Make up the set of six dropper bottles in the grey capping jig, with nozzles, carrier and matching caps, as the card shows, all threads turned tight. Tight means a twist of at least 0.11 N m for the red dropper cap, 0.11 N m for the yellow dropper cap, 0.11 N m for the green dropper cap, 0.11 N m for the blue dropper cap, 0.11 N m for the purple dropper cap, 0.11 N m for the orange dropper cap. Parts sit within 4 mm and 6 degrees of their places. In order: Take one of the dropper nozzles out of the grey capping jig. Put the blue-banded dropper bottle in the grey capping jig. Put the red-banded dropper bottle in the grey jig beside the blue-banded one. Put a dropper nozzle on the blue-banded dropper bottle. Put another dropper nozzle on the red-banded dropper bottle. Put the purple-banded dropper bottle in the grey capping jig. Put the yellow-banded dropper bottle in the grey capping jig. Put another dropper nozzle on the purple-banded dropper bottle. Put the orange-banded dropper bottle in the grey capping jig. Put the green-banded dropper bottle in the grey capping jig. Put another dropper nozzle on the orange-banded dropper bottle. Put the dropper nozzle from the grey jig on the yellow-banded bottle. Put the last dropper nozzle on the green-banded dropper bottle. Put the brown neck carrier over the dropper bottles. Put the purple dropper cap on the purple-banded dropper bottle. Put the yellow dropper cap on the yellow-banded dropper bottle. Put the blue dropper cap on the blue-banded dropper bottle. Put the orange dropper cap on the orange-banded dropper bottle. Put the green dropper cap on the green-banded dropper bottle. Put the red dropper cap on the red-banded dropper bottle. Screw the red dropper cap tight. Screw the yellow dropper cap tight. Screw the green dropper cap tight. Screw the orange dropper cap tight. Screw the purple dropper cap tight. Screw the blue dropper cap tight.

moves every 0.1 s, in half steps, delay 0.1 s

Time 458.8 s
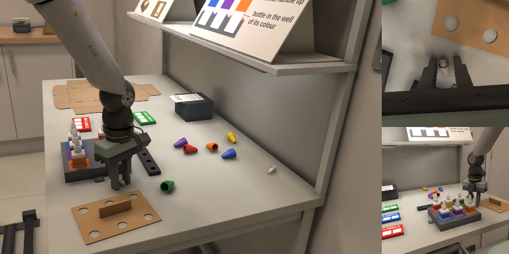C523 R464613425500600500440500420026e425481387

R493464507491500487500
R488454508485500481507
R487456509483500478500
R490470509483500478500
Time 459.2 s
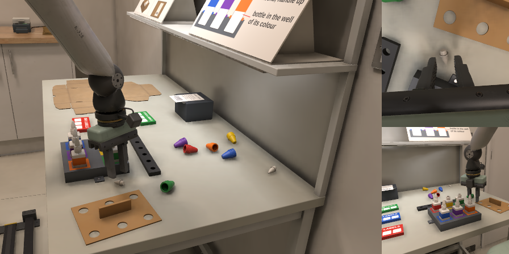C523 R462604426511599491440500420033e415477391

R494488505488500484500
R499500501495500491500
hold
hold
